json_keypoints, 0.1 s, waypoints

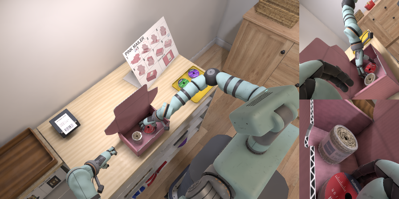R 483 78 19, 0 0 -100, 71 70 0, 70, tips 13 0 105, 17 82 105, 3 82 105. L 431 364 203, 7 -25 -97, -24 93 -26, 47, tips 13 -10 105, 18 -69 105, 4 -70 105. Base. Camera 102 430 1131, 39 -37 -84, -71 -70 -2
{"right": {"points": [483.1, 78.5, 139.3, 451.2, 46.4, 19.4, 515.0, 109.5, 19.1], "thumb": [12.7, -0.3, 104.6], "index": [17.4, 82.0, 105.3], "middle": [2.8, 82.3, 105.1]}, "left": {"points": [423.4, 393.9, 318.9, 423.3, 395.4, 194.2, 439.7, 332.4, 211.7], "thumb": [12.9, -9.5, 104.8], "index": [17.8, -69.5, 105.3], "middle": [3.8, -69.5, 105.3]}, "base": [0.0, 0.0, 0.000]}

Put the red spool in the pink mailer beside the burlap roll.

{"right": {"points": [483.8, 77.9, 139.6, 456.6, 51.2, 19.8, 510.1, 104.0, 19.4], "thumb": [13.3, 22.1, 104.1], "index": [17.3, 68.1, 107.2], "middle": [3.2, 75.3, 105.0]}, "left": {"points": [422.8, 393.9, 318.9, 423.8, 395.6, 194.2, 439.6, 332.0, 212.0], "thumb": [13.0, -9.2, 104.8], "index": [17.7, -69.8, 105.3], "middle": [3.9, -69.5, 105.3]}, "base": [0.6, -0.7, 0.000]}
